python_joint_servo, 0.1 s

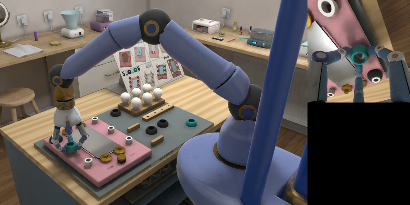R joints -26 50 11 78 -9 54 8, 502 303 69, -1 0 -100, 86 51 -1, 39, tips 0 -27 146, 24 14 146, -24 14 146. Torso joints 572. Base. Camera -315 753 696, 61 -64 -46, -72 -69 1
arm.servo_j([-0.457, 0.868, 0.190, 1.367, -0.159, 0.946, 0.144])
arm.gripper.move(0.039)
arm.move_thumb(0.000, -0.027, 0.146)
arm.move_index(0.024, 0.014, 0.146)
arm.move_middle(-0.024, 0.014, 0.146)
torso.move(0.572)
base.move(0.000, 0.000, 0.000)

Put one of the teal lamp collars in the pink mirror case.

arm.servo_j([-0.457, 0.876, 0.189, 1.368, -0.160, 0.936, 0.144])
arm.gripper.move(0.024)
arm.move_thumb(0.000, -0.010, 0.139)
arm.move_index(0.002, 0.000, 0.135)
arm.move_middle(-0.003, 0.004, 0.136)
